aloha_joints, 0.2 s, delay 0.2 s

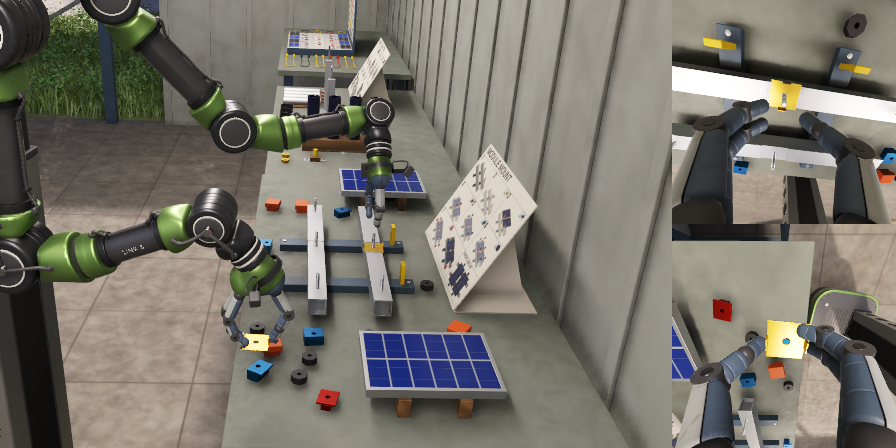R joints -1 -8 121 8 -73 168, 466 -197 143, 0 0 -100, -97 -23 0, 38, tips 0 -28 145, 12 22 145, -12 32 147. L joints 21 34 64 40 -102 88, 643 364 143, 0 0 -100, 20 -98 0, 33, tips 0 26 145, 12 -25 147, -12 -25 147. Torso joints 725. Base. Camera 676 -1263 845, -7 91 -41, 99 10 5
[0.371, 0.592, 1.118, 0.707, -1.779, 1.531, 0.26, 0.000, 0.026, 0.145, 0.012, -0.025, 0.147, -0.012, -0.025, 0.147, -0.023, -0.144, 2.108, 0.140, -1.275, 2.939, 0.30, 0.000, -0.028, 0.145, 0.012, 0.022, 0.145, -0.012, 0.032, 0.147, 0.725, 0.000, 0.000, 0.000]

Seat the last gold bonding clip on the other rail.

[0.374, 0.597, 1.106, 0.708, -1.777, 1.524, 0.27, 0.000, 0.026, 0.146, 0.012, -0.025, 0.147, -0.012, -0.025, 0.147, -0.031, -0.142, 2.107, 0.133, -1.276, 2.946, 0.20, 0.000, -0.026, 0.145, 0.012, 0.025, 0.146, -0.012, 0.026, 0.146, 0.725, 0.004, 0.023, 0.006]
